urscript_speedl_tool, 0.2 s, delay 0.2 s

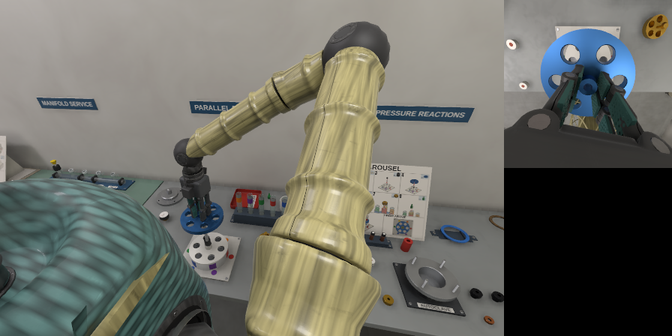R -197 556 605, 0 100 -1, 88 -1 -47, 25. Base. Camera 789, -2 54 84, 100 4 0

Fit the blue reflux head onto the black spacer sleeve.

speedl(in_tool([0.001, -0.002, 0.098, 0.00, 0.00, 0.00]), a=5)
rq_move(227)
set_base([0.000, 0.000, 0.00])
